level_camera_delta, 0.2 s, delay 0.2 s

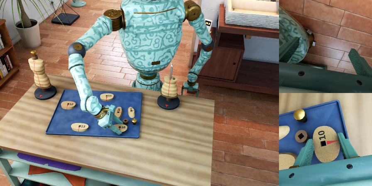R -102 997 897, 65 76 -3, -5 0 -100, 53. L 411 1400 1615, 0 100 0, 98 0 -21, 110. Base. Camera 1862, 0 65 76, 100 0 0

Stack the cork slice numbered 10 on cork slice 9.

R526418520500503500494 L500500500 B500500500
